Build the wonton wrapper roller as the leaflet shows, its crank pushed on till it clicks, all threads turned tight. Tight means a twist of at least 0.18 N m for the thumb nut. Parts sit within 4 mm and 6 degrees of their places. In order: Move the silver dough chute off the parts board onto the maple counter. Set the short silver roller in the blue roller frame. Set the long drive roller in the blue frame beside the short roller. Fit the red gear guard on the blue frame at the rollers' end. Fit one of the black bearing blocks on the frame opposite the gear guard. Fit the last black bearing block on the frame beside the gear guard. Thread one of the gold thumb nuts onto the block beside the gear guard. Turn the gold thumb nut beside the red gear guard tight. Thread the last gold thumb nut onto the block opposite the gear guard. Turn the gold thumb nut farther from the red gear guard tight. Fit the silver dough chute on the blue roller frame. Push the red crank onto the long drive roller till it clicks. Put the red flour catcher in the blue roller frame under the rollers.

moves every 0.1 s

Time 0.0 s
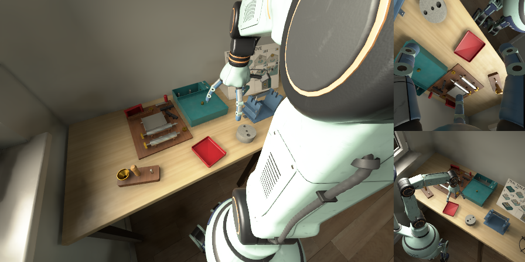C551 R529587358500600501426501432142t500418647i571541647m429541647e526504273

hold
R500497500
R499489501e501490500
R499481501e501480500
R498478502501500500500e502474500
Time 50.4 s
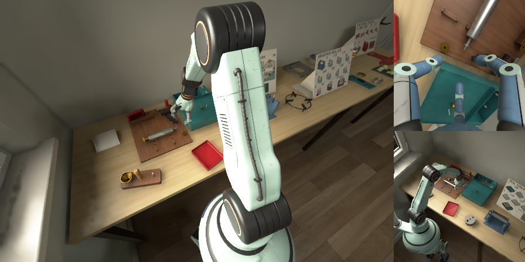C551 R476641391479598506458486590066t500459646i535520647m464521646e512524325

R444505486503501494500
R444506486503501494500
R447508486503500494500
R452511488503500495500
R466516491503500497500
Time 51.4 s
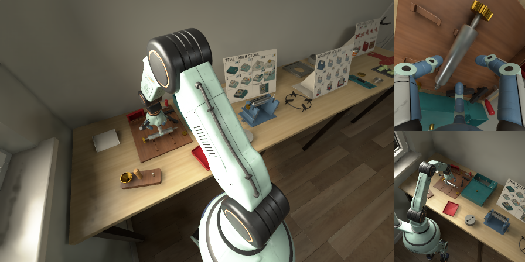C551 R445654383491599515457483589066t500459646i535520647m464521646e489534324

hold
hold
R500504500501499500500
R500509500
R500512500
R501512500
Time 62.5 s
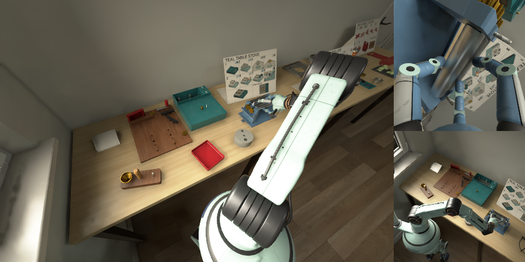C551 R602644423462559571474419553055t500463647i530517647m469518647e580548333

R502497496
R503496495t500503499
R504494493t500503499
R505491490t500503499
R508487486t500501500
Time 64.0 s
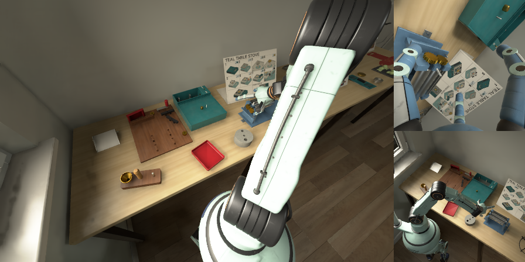C551 R568627408469577555456436564138t500422647i567538646m434538647e553521319

R441500487492496494500
R441501487492496494500
R441501487493496495500
R442500487493497495500
R442500487493497494500
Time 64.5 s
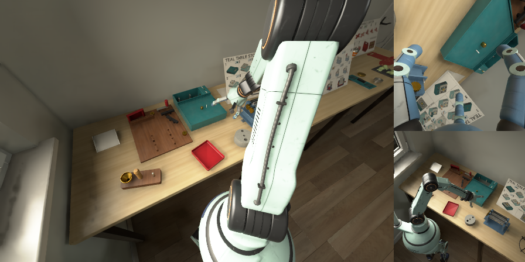C551 R536628401474587543446451568138t500423647i567538646m434538647e535514313

R440500487493496494500
R441501487493496495500
R441501487493497495500
R441500488493497494500
R441500488493497494500
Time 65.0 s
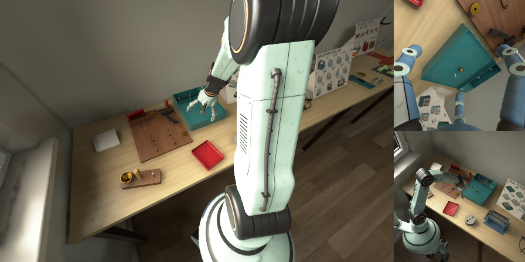C551 R503628394482594530437466570138t500423647i567538646m434538647e522513309

R441501487493497494500
R441501487493497495500
R441501488493497495500
R440501488493497495500
R440501488493497495500
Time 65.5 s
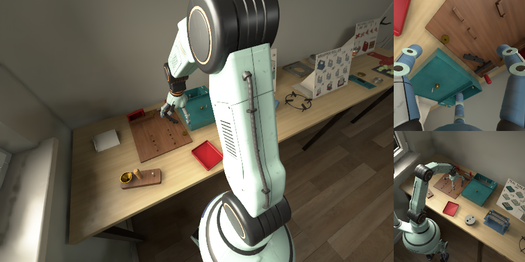C551 R471629387492598516430483569138t500423647i567538646m434538647e508518313

R441501488493497495500
R441501488493497495500
R440501487493497494500
R440501487493496495500
R440501488493496495500
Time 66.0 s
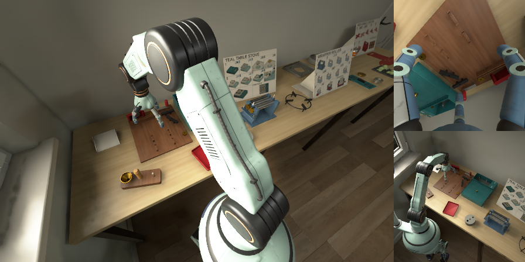C551 R438629380502600503425500566138t500423647i567538646m434538647e489530319

R442501489494497495500
R445502489494497495500
R452501490495498496500
R461501493495498497500
R471501496495498497500
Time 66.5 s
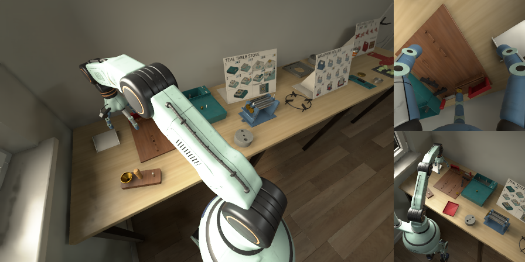C551 R411629374512599492423514562138t500423647i567538646m434538647e470553324

R481502498495498497500
R491501499497498497500
R497500499
hold
hold
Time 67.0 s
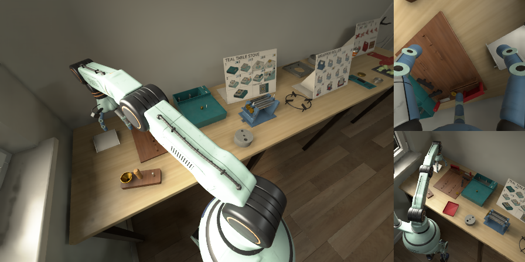C551 R406630373516598488422520559138t500423647i567538646m434538647e464566326

R500500501
hold
hold
hold
B500500499
B504504493
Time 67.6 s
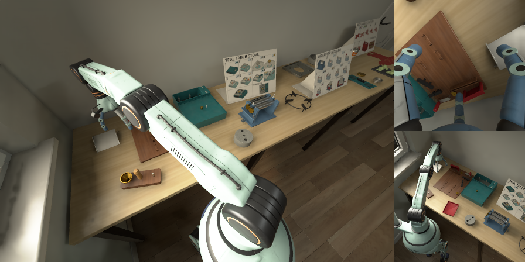C551 R406630373516598488422520559138t500423647i567538646m434538647e463566326

B511511481
B520519467
B526525456
B530529449
B532530446
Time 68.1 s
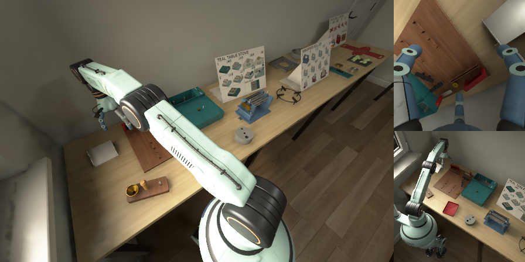C551 R406630373516598488422520559138t500423647i567538646m434538647e464566326

B531529448
B527526453
B521520462
B514513475
B506506489
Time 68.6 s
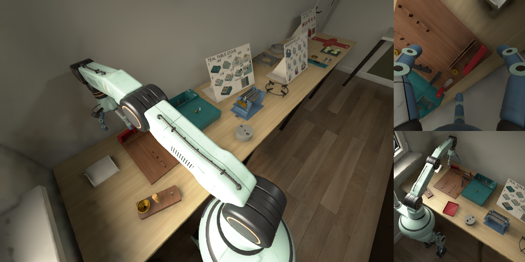C551 R407630373516598488422520559138t500423647i567538646m434538647e465566325

hold
hold
hold
hold
hold
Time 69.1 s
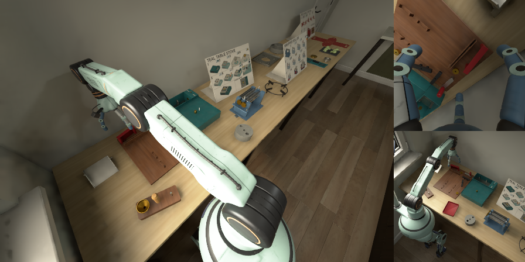C551 R406630373516598488422520559138t500423647i567538646m434538647e464566326

hold
hold
R501507500
R501516501
R501525501499500500500
R501529501
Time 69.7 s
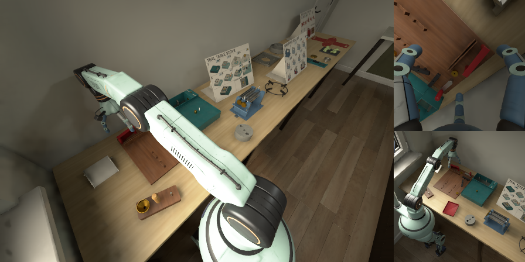C551 R406636373516598487422520559138t500423647i567538646m434538647e463567326

R501527501
R500523500
R500518500
R500514500
R500507500
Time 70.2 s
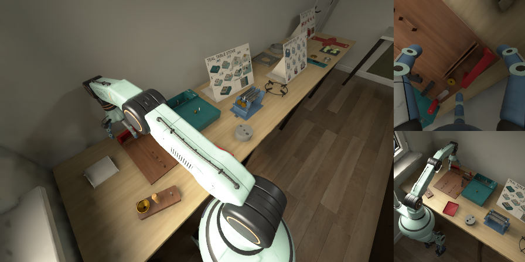C551 R407648373516598487422521559138t500423647i567538646m434538647e463571327

hold
hold
R500504500
R501508501500501501500
R501511501
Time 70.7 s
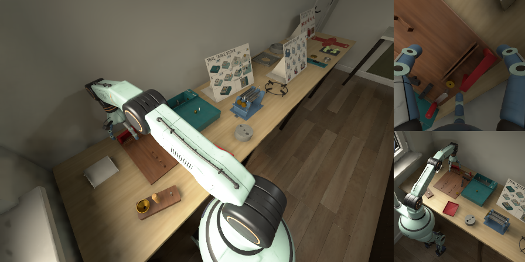C551 R407651373515598487422520559138t500423647i567538646m434538647e463571328

R501512500
R500511500
R500509500
R500507500
R500505500
